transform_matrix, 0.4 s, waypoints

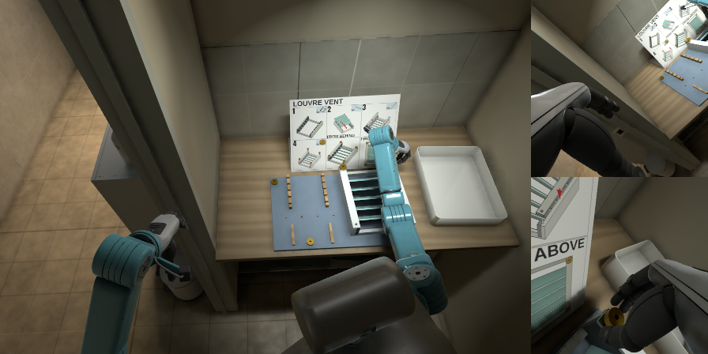R 512 -633 97, 0 0 -100, -30 -95 0, 31, tips 15 24 124, 22 69 125, 4 69 125. L 434 217 509, 0 0 -100, -82 57 0, 96, tips 15 12 123, 21 -106 124, 4 -106 125. Base. Camera 54 206 1216, 50 -29 -82, -55 -84 -4
right matrix: 0.955 -0.297 0.003 0.512 -0.297 -0.955 -0.002 -0.633 0.003 0.002 -1.000 0.097; gripper: 0.031; thumb: 0.015 0.024 0.124; index: 0.022 0.069 0.125; middle: 0.004 0.069 0.125
left matrix: -0.573 -0.820 -0.002 0.434 -0.820 0.573 -0.002 0.217 0.003 0.000 -1.000 0.509; gripper: 0.096; thumb: 0.015 0.012 0.123; index: 0.021 -0.106 0.124; middle: 0.004 -0.106 0.125
base: 0.000 0.000 0.000

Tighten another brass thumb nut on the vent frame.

right matrix: 0.873 0.488 0.002 0.510 0.488 -0.873 -0.001 -0.632 0.001 0.002 -1.000 0.098; gripper: 0.029; index: 0.021 0.069 0.125; middle: 0.004 0.068 0.125
